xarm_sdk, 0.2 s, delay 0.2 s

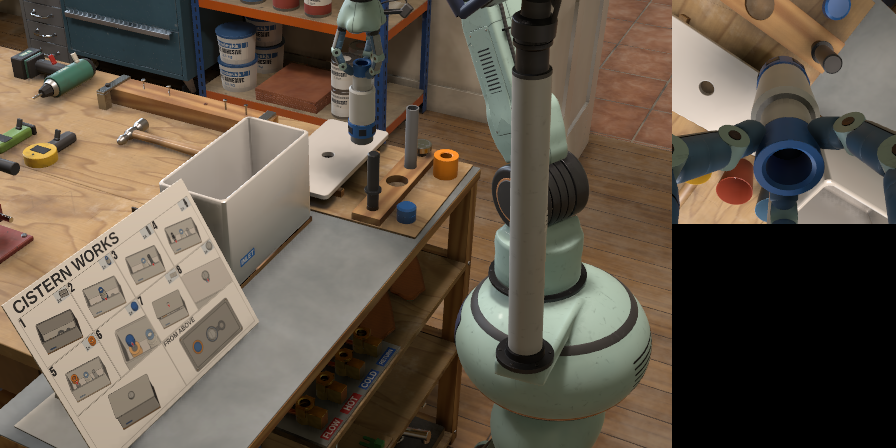R 450 -263 320, -1 -2 -100, -9 100 -2, 28, tips 0 -20 145, 20 12 146, -19 11 145. Base. Camera -378 1398 1162, 39 -74 -55, -88 -47 -1
arm.set_servo_cartesian([450.1, -263.2, 320.4, -179.0, -0.6, -174.6])
arm.set_gripper_position(168)
arm.move_thumb(0.0, -20.4, 144.7)
arm.move_index(20.4, 12.4, 145.6)
arm.move_middle(-18.9, 11.0, 145.0)
base.move(0.0, 0.0, 0.0)

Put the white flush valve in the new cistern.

arm.set_servo_cartesian([487.6, -194.9, 385.8, -179.7, -0.4, -175.2])
arm.set_gripper_position(162)
arm.move_thumb(0.0, 13.6, 122.6)
arm.move_index(-22.0, -14.2, 106.5)
arm.move_middle(22.7, -11.3, 108.1)
base.move(-0.1, -0.1, 0.0)
